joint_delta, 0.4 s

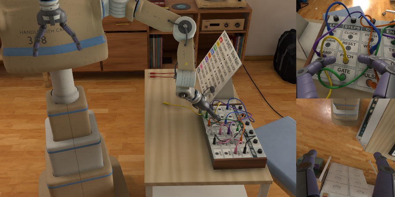R joints 142 -12 -95 79 -84 52 92, 285 11 1239, 0 0 -100, 0 100 0, 126, tips 0 -74 146, 0 74 147. L joints 64 58 -117 79 -60 -46 -60, 273 655 813, 1 71 -71, 100 -3 -2, 44, tips 0 33 131, 0 -28 131. Torso joints 578. Base. Camera 1354 27 1732, -79 22 -57, 28 96 -2

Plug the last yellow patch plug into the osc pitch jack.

R500500501501500499501500 L600614528656392503479507t500501501i500495501 B500500500
